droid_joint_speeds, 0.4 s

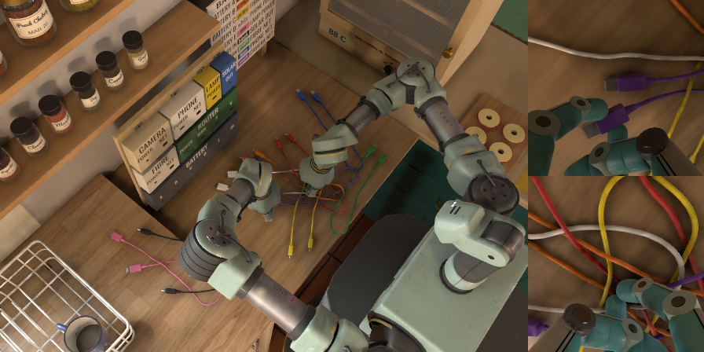R joints 82 39 -99 122 -140 95 46, 432 -152 18, 14 2 -99, -97 -18 -14, 14, tips 0 28 101, 8 5 146, -7 4 146. L joints 104 9 -125 95 -84 54 -45, 471 -21 41, -5 -20 -98, -23 -95 20, 23, tips 0 -28 103, 15 -8 147, -12 -5 146. Torso joints 385. Base. Camera 148 435 1333, 27 -36 -89, -77 -64 2

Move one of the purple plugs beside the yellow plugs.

[0.00, 0.00, 0.00, 0.00, 0.00, 0.00, 0.00, 0.89, 0.000, 0.000, -0.003, 0.000, 0.000, 0.000, 0.000, 0.000, 0.000, 0.23, 0.30, -0.19, 0.72, -0.47, -0.26, 1.30, 0.95, 0.000, 0.000, 0.000, 0.000, 0.000, 0.000, 0.003, 0.001, 0.000, 0.000, 0.000, 0.000, 0.000]
